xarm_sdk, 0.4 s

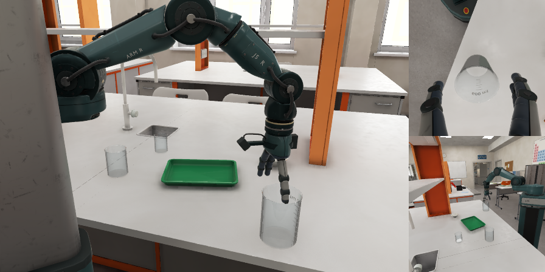R -93 -523 153, 0 1 -100, 96 -28 0, 106, tips 0 -63 122, 10 62 123, -10 62 123. Camera -597 -92 503, 84 -42 -34, -45 -89 0
arm.set_servo_cartesian([-93.1, -522.8, 153.3, 179.9, -0.4, 74.0])
arm.set_gripper_position(850)
arm.move_thumb(0.0, -63.4, 122.3)
arm.move_index(9.7, 62.4, 123.3)
arm.move_middle(-9.7, 62.4, 123.3)

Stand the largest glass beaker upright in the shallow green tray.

arm.set_servo_cartesian([-98.0, -538.3, 117.2, 179.9, 0.2, 73.5])
arm.move_index(9.7, 62.3, 123.3)
arm.move_middle(-9.7, 62.3, 123.3)
